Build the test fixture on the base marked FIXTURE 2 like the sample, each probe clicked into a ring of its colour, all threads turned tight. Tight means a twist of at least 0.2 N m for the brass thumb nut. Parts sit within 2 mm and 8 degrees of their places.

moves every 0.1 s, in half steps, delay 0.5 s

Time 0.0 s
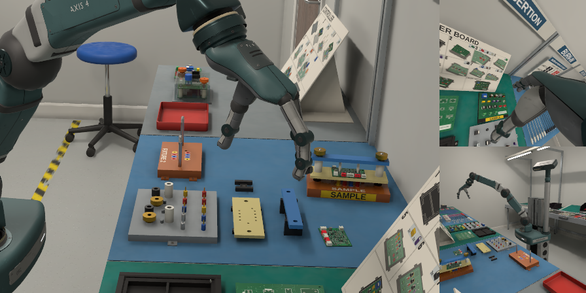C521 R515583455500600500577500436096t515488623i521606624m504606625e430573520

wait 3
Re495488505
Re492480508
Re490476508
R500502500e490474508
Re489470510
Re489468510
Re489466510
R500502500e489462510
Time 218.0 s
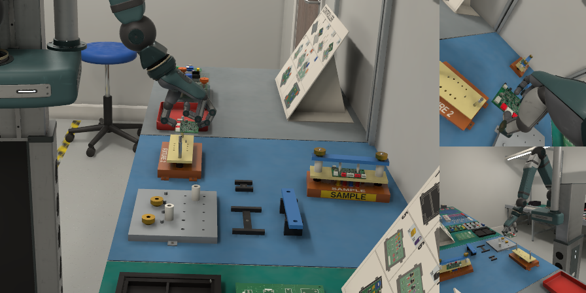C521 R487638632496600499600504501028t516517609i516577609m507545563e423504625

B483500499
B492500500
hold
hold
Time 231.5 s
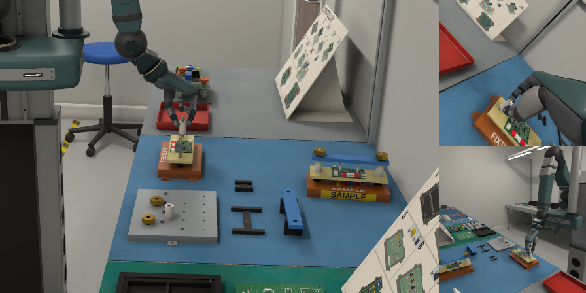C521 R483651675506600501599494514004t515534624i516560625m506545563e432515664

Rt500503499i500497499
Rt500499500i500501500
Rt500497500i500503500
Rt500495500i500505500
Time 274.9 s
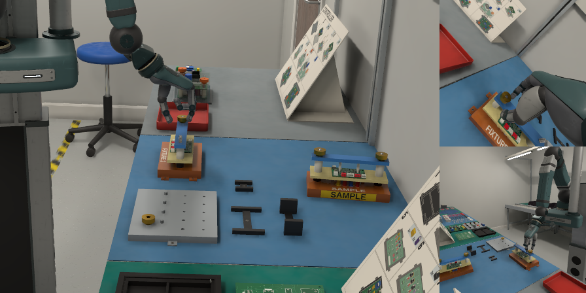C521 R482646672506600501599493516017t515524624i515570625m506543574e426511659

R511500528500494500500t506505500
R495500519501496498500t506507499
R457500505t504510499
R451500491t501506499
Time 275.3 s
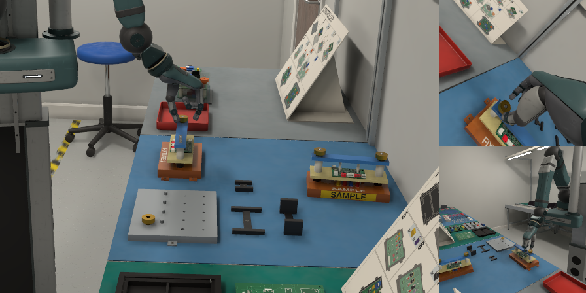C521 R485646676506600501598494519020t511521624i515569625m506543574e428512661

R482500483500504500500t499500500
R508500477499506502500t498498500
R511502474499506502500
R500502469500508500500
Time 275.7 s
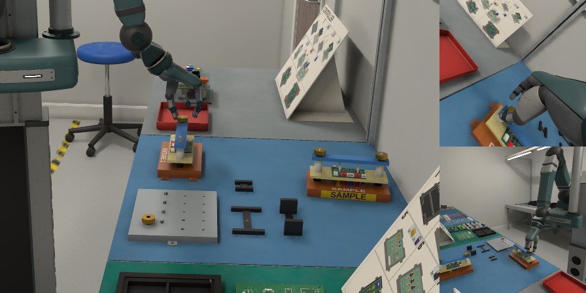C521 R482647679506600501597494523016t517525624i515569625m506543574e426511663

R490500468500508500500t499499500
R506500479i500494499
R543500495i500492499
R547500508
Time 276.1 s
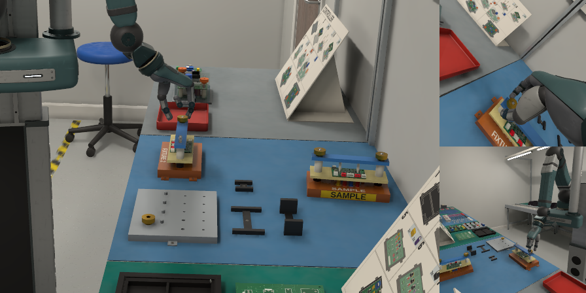C521 R481646676506600501598494520017t516526624i515572626m506544574e426511661

R516500517500496500500i500499500
R492500521500494500500i500501500
R489500526500494500500
R499500529501494498500t505503500
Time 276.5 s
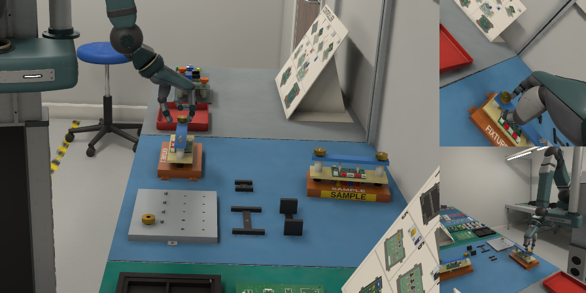C521 R482647672506600501599494516017t515525624i515570625m506543574e427511659

R509500527501494498500t506505500
R495500519t506507500
R457500505500498500500t504510499
R445500496500498500500
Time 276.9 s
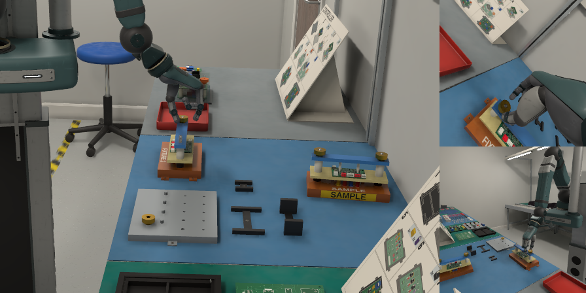C521 R485647676505600501598494520020t511521624i515569625m506543574e428512661

R468498496t499500500
Rt498498500
Ri500499500
hold
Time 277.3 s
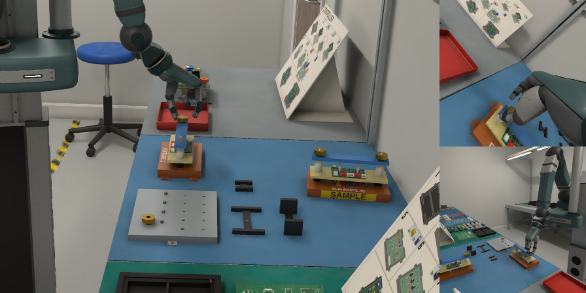C521 R484647680506600501597494523017t517523625i515569625m506543574e428512663

R503500495500502500500t499499500
R512500487500504500500
R516500477500506500500i500499500
R512500472500508500500i499499500
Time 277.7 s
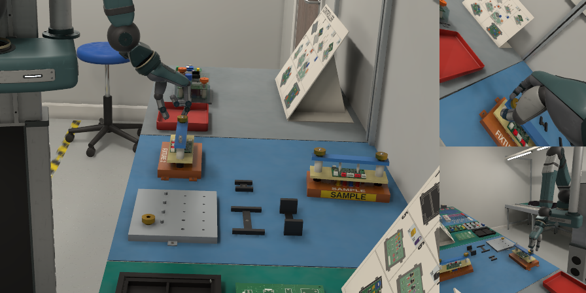C521 R478647679506600501597494523016t516525624i515570625m506544574e426511663

R500500469500508500500i499497500
R489500470500506500500
R506500479500504500500i500493499
R541502494i500492499
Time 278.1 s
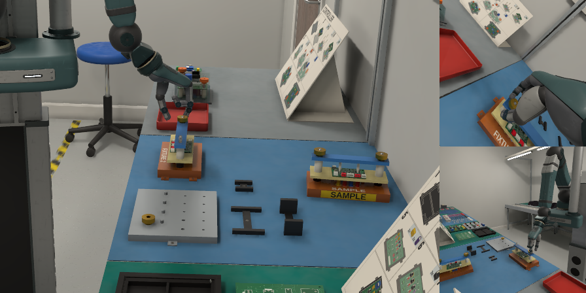C521 R480647678506600501597494522017t515525624i516570625m506544574e426511662

R547500508
R519500515500498500500i500500499
R492498521500494500500i500502500
R487500526500494500500t503503500
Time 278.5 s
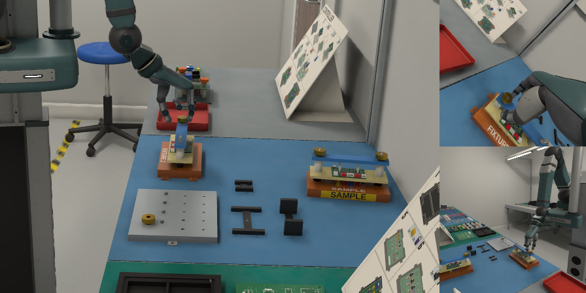C521 R481647672507600501598493516018t515524624i515571626m506543574e427511659

R499500529500494500500t505504500
R511500528500494500500
R495500519501496498500t505507499
R458500503501496498500t504510499
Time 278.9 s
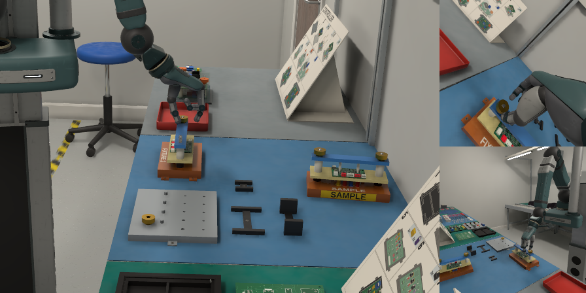C521 R486647674506600501598494517018t512522624i515567625m506543574e428512660

R451500491500500500500t502507499
R482498483500504500500t499500500
R508500479500506500500t498498500
R511502474500508500500
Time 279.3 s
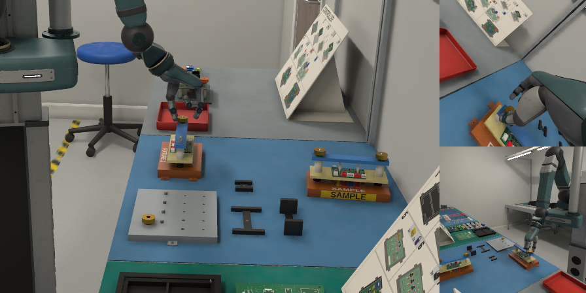C521 R486647679506600501597494522022t515519625i515569625m506544574e428513662

R502500469500508500500i499497499
R490500468500506500500t499499500i499496499
R505500481499504502500i499494499
R543500495i500492499
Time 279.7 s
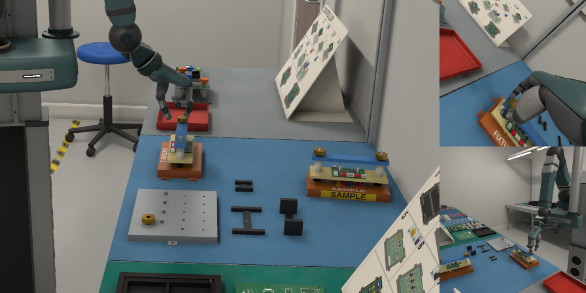C521 R480647677506600501597493521016t517527624i516571626m506544574e426511662

R547500508500500500500
R516500517500496500500i501499500
R492498521501494498500i500501500
R488500524501494498500
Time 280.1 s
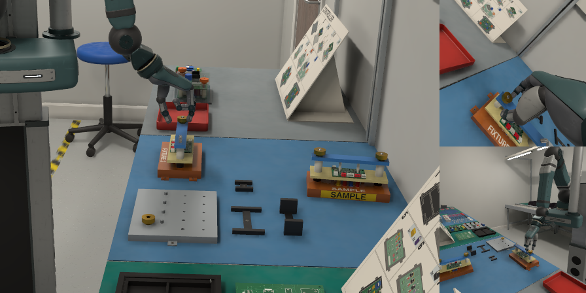C521 R480647672506600501598494517018t516525624i514574626m506544574e427511659

R499500529500494500500t505503500
R511500528500494500500t506505500
R495500519t506507500
R457500505500498500500t504510499
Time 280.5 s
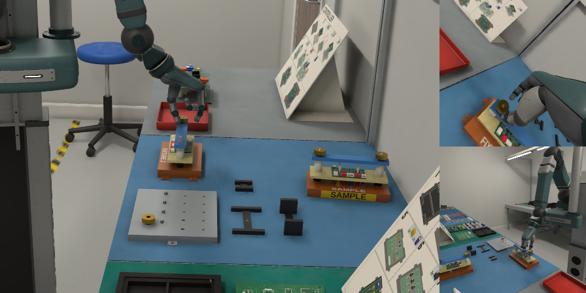C521 R486647674506600501598494518019t511522624i515568625m506543574e428512660

R451500491500500500500
R482500483500504500500t499500500
R508500477500506500500t498498500
R512502472500506500500
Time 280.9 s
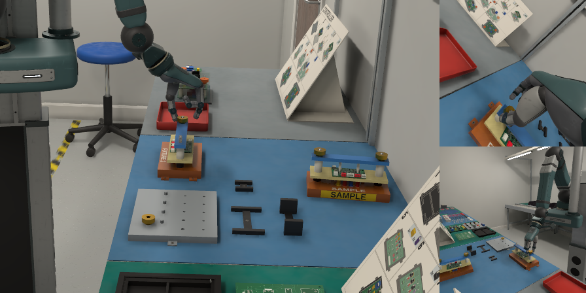C521 R485647679506600501597494522020t516521625i515569625m506543574e428513663

R500500469500508500500
R487500470500508500500t499499500i500496500
R505500481i500493499
R543500495i500491499
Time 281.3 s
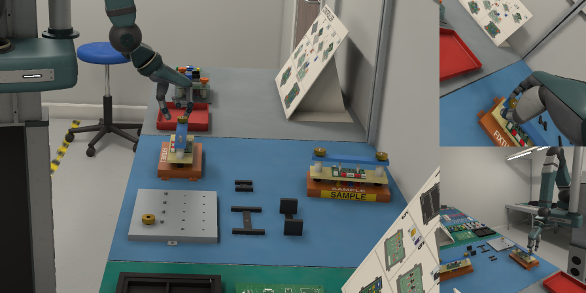C521 R480647678506600501598494521016t517526624i516571625m506544574e426511662

R548500507i500492499
R517500515500498500500i500499500
R492500521500494500500i500502500
R489500526500494500500t503504500
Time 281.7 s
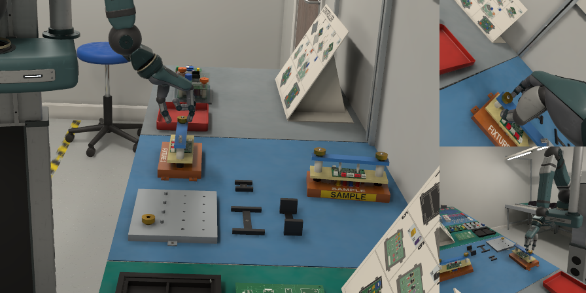C521 R480647672506600501598493516020t516525624i515575626m506544574e427511660

R499500529498490499500
R508500531493484496500t505505500
R492500521491482496500t505507499
R456498503489482495500t503510499
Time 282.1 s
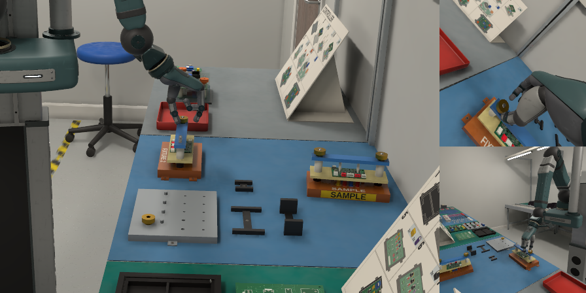C521 R486647674506600501598494518019t513521624i515568625m506543574e428512660

R446498492490486497500t502508499
R469500494496494499500t499501500
R492500500t498498500
Rt498497500
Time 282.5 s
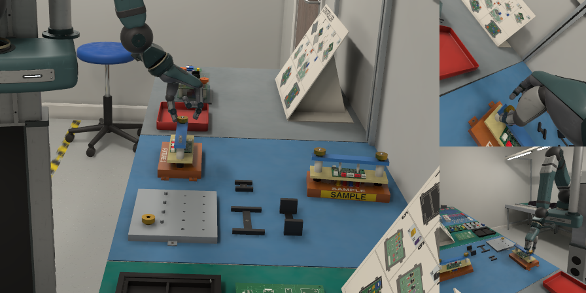C521 R485647679507600498596494527023t515519625i515569625m506544574e428513662

hold
R503500495498498499500
R513500489492494498500
R519500482489492495500
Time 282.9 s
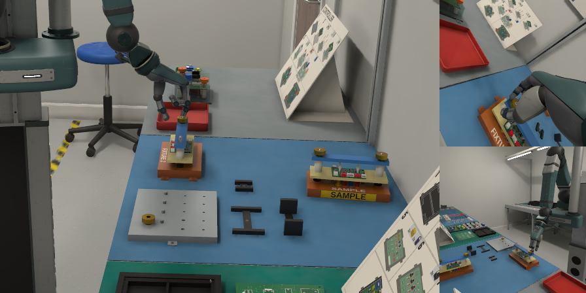C521 R478647678509599493594494535015t516527624i515570625m506544574e426511663

R517500474489492495500
R512502478489490495500
R508502494489486495500i498497500
R506500508491486496500i499496500
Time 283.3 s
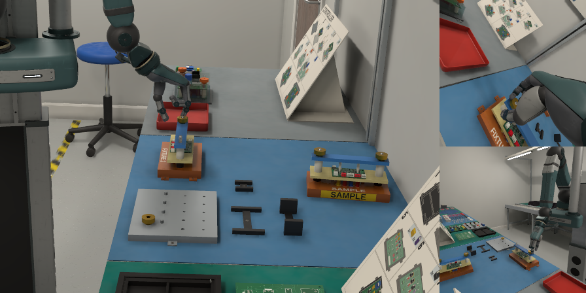C521 R479647678510599491593494537016t515525624i516568625m506544574e426511663

R506500508i499496500
R505500503i500498500
hold
hold
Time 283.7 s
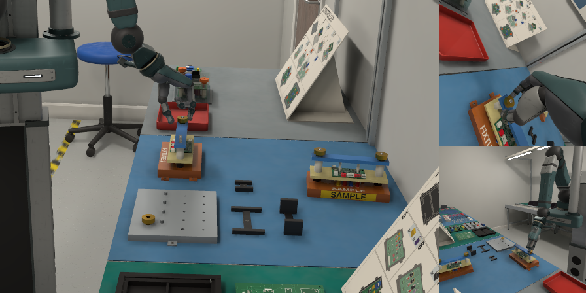C521 R482647675514598485590494544018t515525624i515572626m506544574e427512662

hold
hold
Rt500504500i500494499
hold
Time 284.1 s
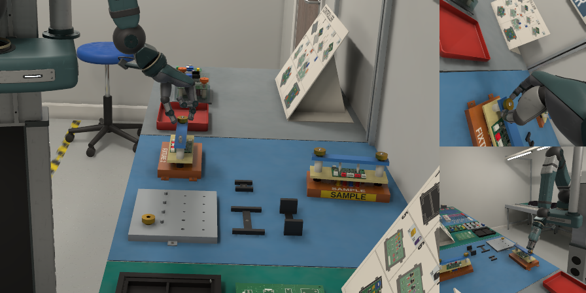C521 R483647676516597482588494548016t515525624i515569626m506543574e427512662

Ri500494500
Rt500501500i500501500
Rt501512497i502487496m500500499
Rt502526491i504474490m501500497
Rt504536484i507465483
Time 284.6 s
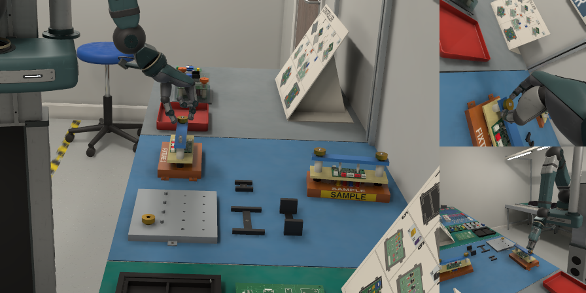C521 R483647676516597482588494548015t515525624i515568626m506543574e427512663

Rm500500497
R500498500502502501500t504535484i507465483m500500497
R501498498508510502500m500500497
R501498498515520506500m500500497
R501498496520526510500
R501498496521528508500i507465482m500500497
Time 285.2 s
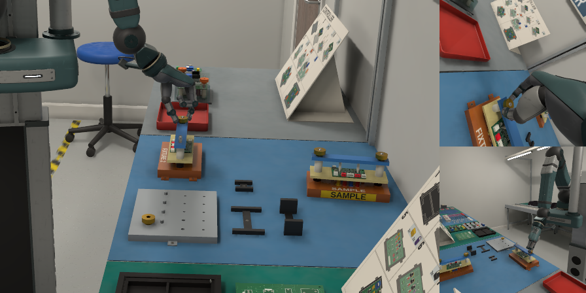C521 R483647676516597482588494548008t516530624i515563625m507544571e427512663

R501498496521528506500
R502500494519528505500m500500497
R502500492520526503500
R500498492520528503500
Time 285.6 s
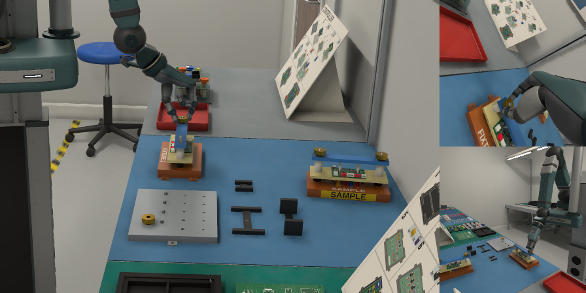C521 R483647676511599489592494538008t515530624i516563625m507544567e427512662

R500500492520528501500t510535484i506466483m500501499
R498500491520528501500
R498500491521528499500t512535484m500501499
R499500489521526497500
